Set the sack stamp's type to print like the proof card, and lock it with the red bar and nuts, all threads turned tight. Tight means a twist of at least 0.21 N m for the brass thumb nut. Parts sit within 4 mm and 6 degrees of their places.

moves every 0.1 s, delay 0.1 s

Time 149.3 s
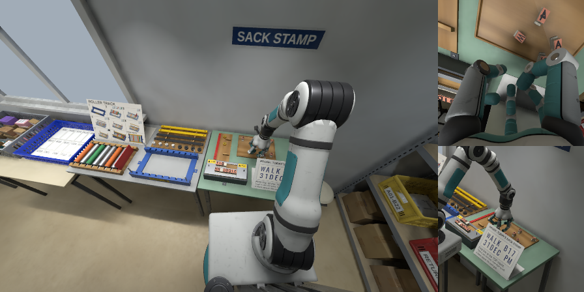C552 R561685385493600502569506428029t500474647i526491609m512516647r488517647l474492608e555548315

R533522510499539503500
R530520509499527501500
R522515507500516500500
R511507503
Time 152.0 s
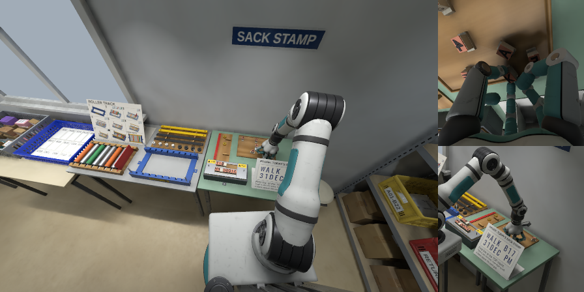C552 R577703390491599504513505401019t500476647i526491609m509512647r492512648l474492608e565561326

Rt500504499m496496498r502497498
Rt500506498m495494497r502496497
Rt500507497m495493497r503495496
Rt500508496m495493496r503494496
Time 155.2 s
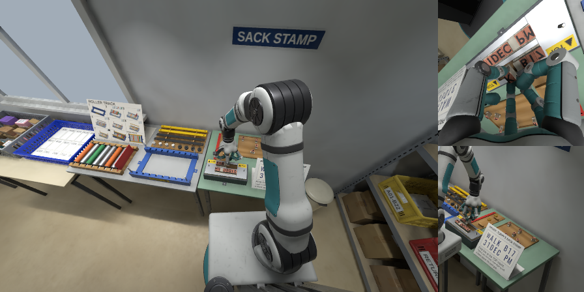C552 R514680366506598480516519597016t500477646i526491609m507510647r492510647l474492608e531546311

R503500498507500502500
R502504497505500502500
R501509499
R500511500
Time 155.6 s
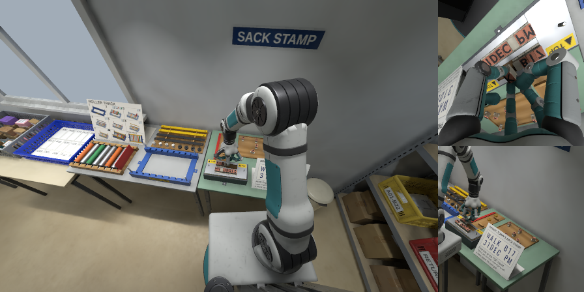C552 R515682366504599486515513598016t500477646i526491609m507510647r492510647l474492608e532544309

R499510500
R500507499
R500504499501500500500
R501502500
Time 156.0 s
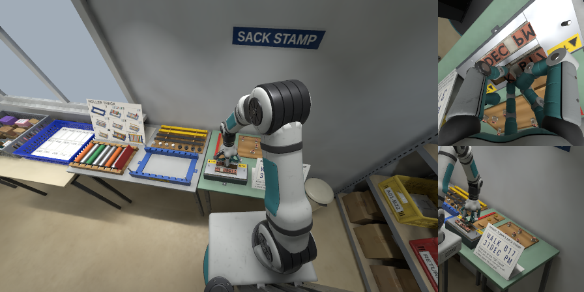C552 R514685366504599486515513598016t500477646i526491609m507510647r492510647l474492608e531546311

R501501500502500500500
R501501499504500500500
R500502497507500499500
R500502496509500498500
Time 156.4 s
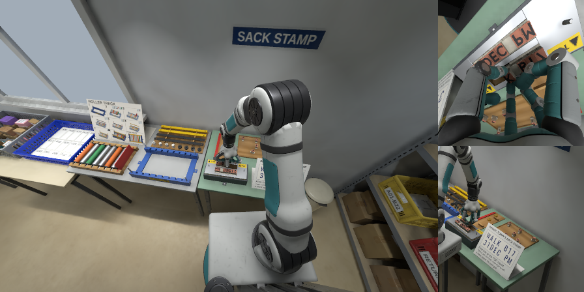C552 R514687367504599491516509598016t500477646i526491609m507510647r492510647l474492608e531546311

R499502496509500499500
hold
hold
hold
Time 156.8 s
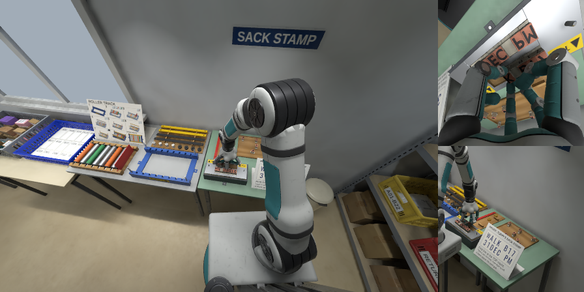C552 R514688366506600500516499599016t500477646i526491609m506510647r492510647l474492608e530544308

Rt500496501m505506500r495506500
Rt500493502m505507500r495507500
Rt500491502m505507500r495507500
Rt500496501m504505501
Rt500500501m501501500r500501500
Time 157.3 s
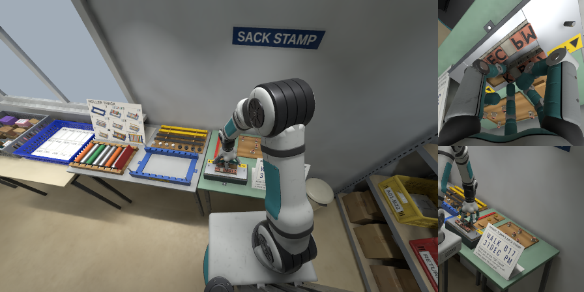C552 R514688366506600500516499599028t500472647i526491609m511516647r488515646l474492608e530544308

Rt500503500m499499500r501499500
Rt500505499m499498500
Rt500505498
Rt500501499
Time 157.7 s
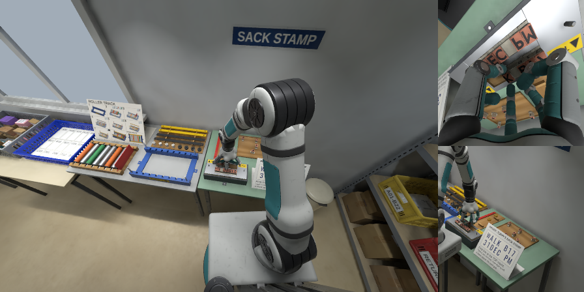C552 R514688366506600500516499599028t500474647i526491609m511516647r488516646l474492608e530544308

Rt500498500
Rt500497501
Rm501500500
Rm501501500
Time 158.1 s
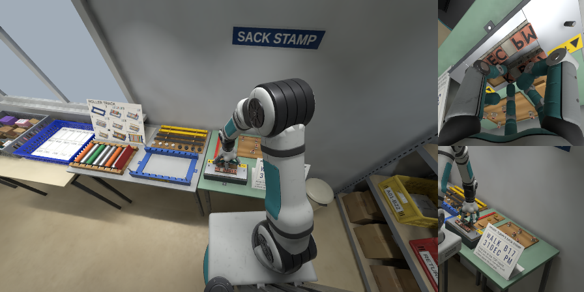C552 R514688366506600500516499599027t500474646i526491609m511516647r488516646l474492608e530544308

Rr500501500
hold
R502499499
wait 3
R501496499
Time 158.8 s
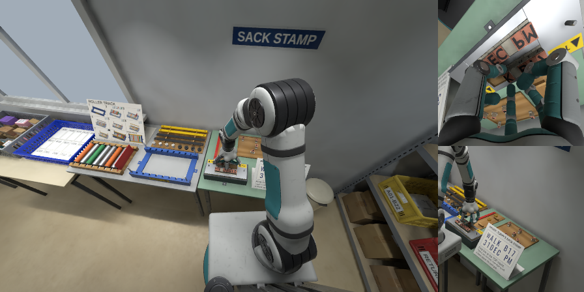C552 R514688366506600500516499599029t500473647i526491609m512516647r488517646l474492608e530544308

R501493499
R501490499
R503488500
R514489508
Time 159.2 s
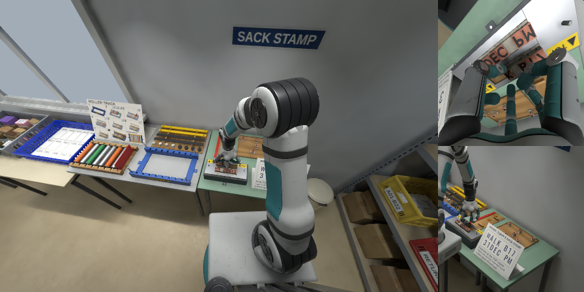C552 R514685366506600500516499599029t500473647i526491609m512516647r488517646l474492608e531543306

R527491517500501500500
R542493529500502500500
R553495536500504500500
R558497539501510501500
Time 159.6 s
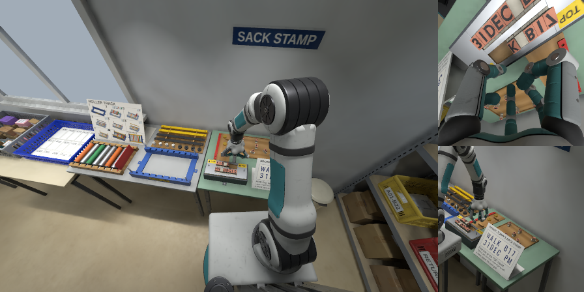C552 R527681376505600500518499598029t500473647i526491609m512516647r488517646l474492608e536543308

R559499539501516501500
R559503539501520502500
R558507539500522502500
R558511538500523502500
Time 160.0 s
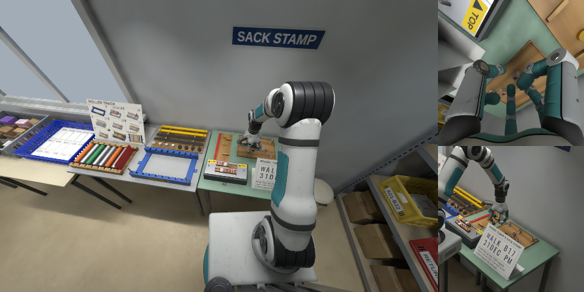C552 R549682391503600499537500593029t500473647i526491609m512516647r488517646l474492608e547549317

R557513538500523502500
R557515538500523501500
R556516538500522501500
R554518536500521502500
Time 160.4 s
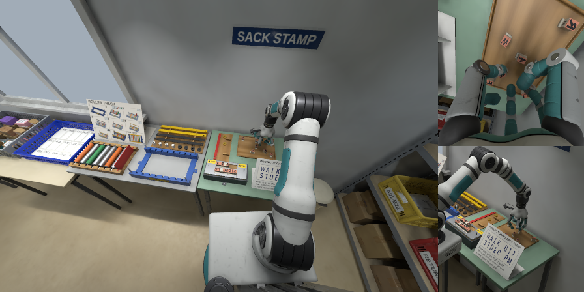C552 R576688410499600497570503572029t500473647i526491609m512516647r488517646l474492608e559563329

R552518535500520502500
R543516529500515501500
R533512522500510500500
R518506512
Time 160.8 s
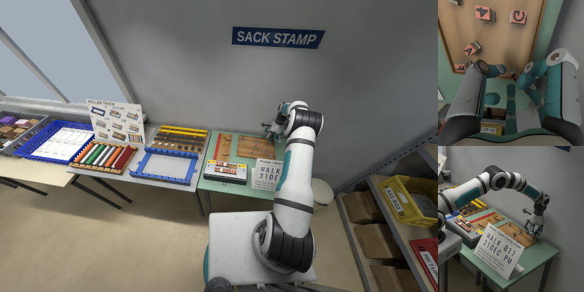C552 R595695422495600497585506553029t500473647i526491609m512516647r488517646l474492608e570584338

hold
R500498500
hold
hold
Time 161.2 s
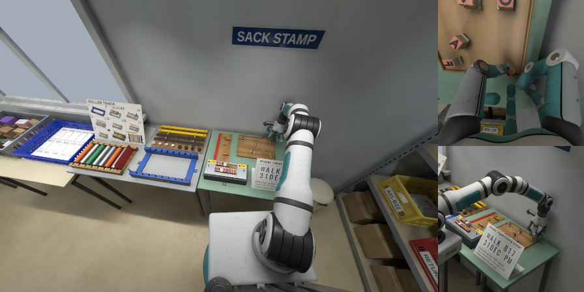C552 R600697426495600497587505550029t500473647i526491609m512517647r488517646l474492608e573591340

hold
hold
R499499499
R498499499
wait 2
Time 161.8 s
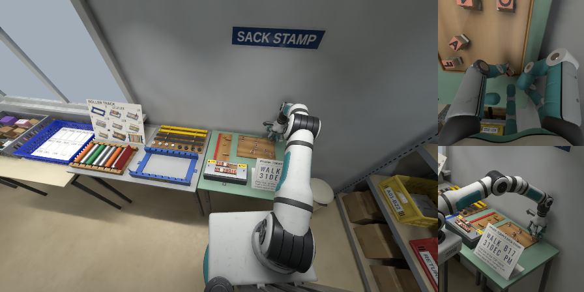C552 R599697426495600497587505550029t500473647i526491609m512517647r488517646l474492608e573591340

hold
R500506498
R500513497
R500514497
R500510497
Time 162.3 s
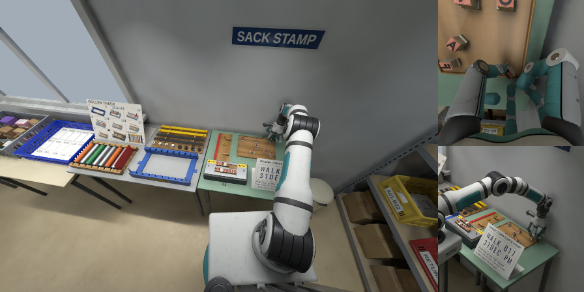C552 R599700426495600497587505550029t500473647i526491609m512517647r488517646l474492608e573592340

R500505498
hold
hold
hold
Rt500504500m495493500r505493500
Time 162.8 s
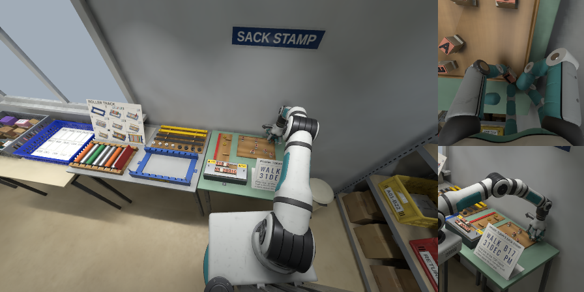C552 R599703425495600497587505550029t500473647i526491609m512517647r488517646l474492608e573593341

hold
hold
Rt500502500m498497499
Rt500504499m497496497r502496499
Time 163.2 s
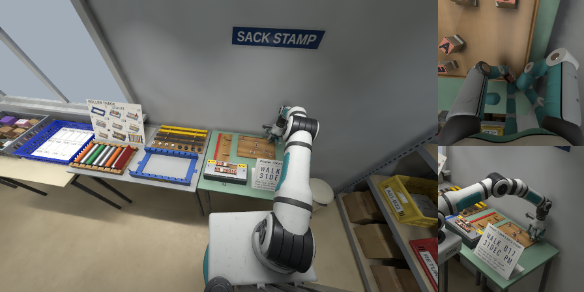C552 R599703425495600497587505550019t500476647i526491609m508511648r492511647l474492608e573593341

Rt500506498m496494496r503495498
Rt500507497m495493495r504494498
Rt500508496m495493495r504494497
Rt500509495m495492495r504494496
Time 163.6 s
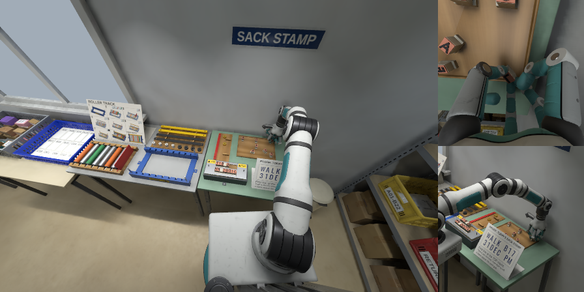C552 R599703425495600497587505550017t500476647i526491609m507510647r493510648l474492608e573593341

Rt500510494r504494495
hold
hold
R490489492
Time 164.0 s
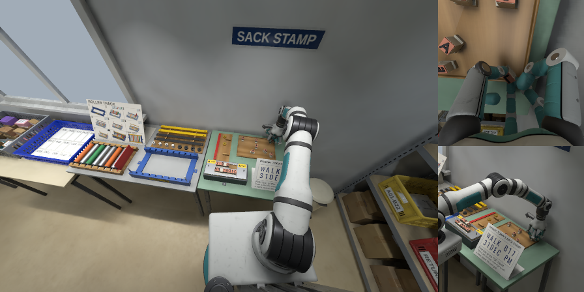C552 R599703425495600497587505550016t500477646i526491609m507510646r493510647l474492608e573593341

R479479484
R464474474500499500500
R453477465499496500500
R447480461498490500500
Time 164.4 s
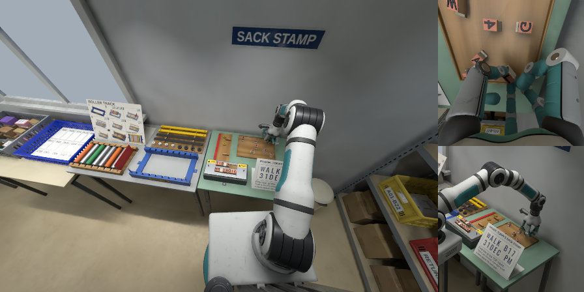C552 R588695417496600497586505551016t500477646i526491609m507510646r493510647l474492608e568580337

R446484460497484501500
R445486460497480501500
R445487460496478502500
R446487460496477502500
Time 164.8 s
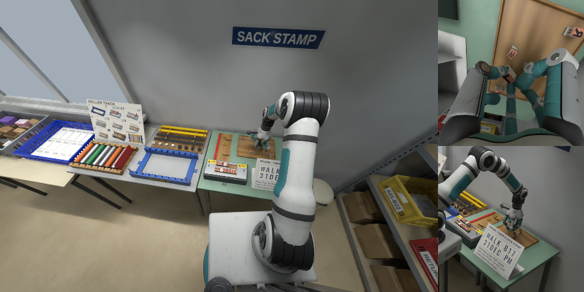C552 R565689400497600493571507570016t500477646i526491609m507510646r493510647l474492608e557562328

R446488460496476502500
R445489460496477503500
R445490460496477504500
R446490460496478504500
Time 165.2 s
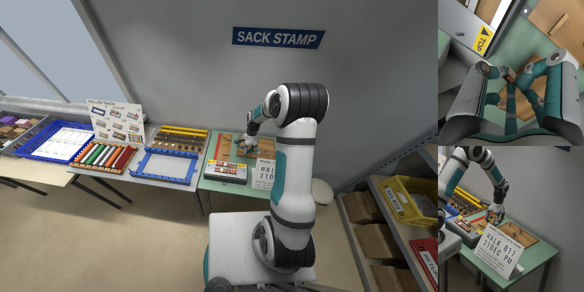C552 R541684383497599487543513589016t500477646i526491609m507510646r493510647l474492608e546551319

R448490462496480503500
R457492468497485503500
R469494476498490502500
R484497487
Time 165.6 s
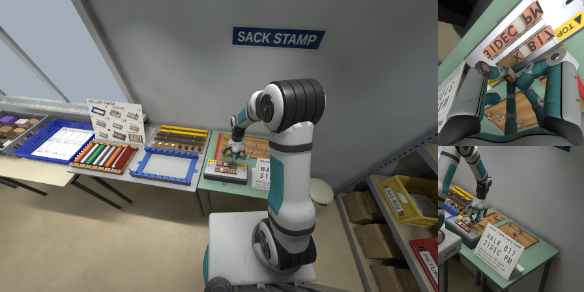C552 R523681369498598483520518596016t500477646i526491609m507510647r493510647l474492608e537545311

R495498496499499501500
hold
hold
hold
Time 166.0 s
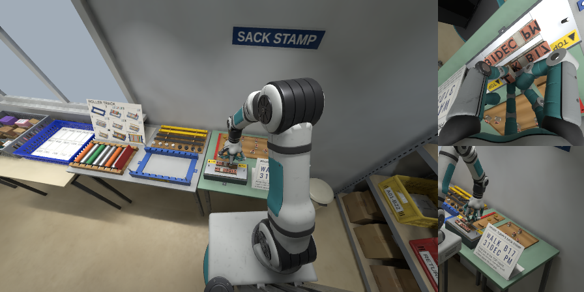C552 R518680366497598481515519597016t500477646i526491609m507510647r493510647l474492608e535544309

hold
R502499499
hold
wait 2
R500505498502499499500
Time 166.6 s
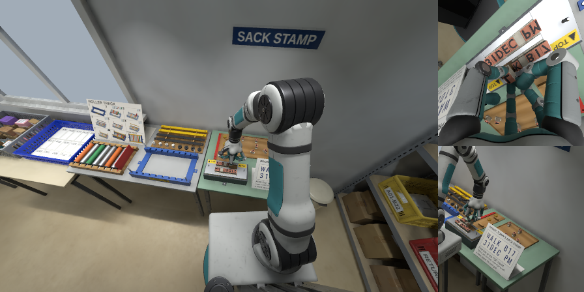C552 R519680366497598481516519597016t500477646i526491609m507510646r493510647l474492608e535544309

R499511498503498497500
R499513498
R499511499501499499500
R500507499501500500500
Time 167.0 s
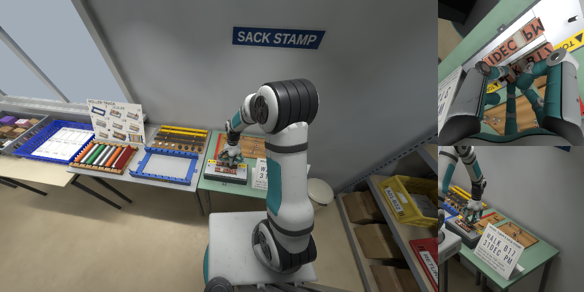C552 R518684366500599483514516598016t500477646i526491609m507510647r493510647l474492608e534545311

R501504500
R501502501
R501501501502500500500
R501501499504500499500
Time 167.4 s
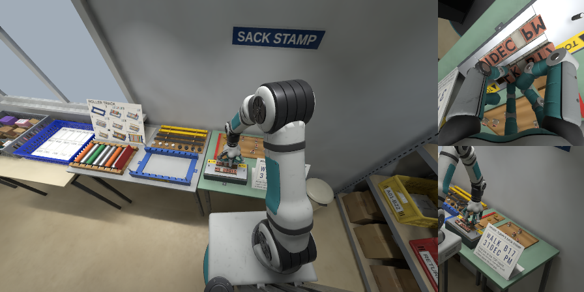C552 R518687366500599484514515598016t500477646i526491609m507510647r493510647l474492608e533546312

R500502497507500499500
R499502496509500499500
R499501496509500499500
R500500497
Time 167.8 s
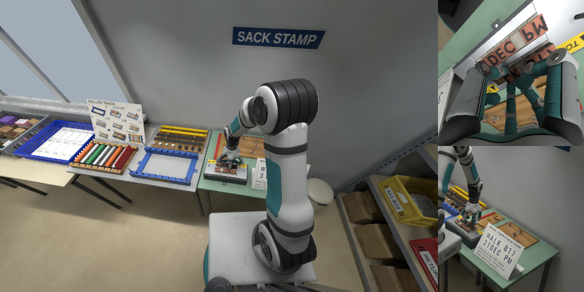C552 R518688366502600495515505599016t500477646i526491609m507510646r493510647l474492608e533544310

R501500498502500500500
R501500499
hold
Rt500495501m505506500r495506500
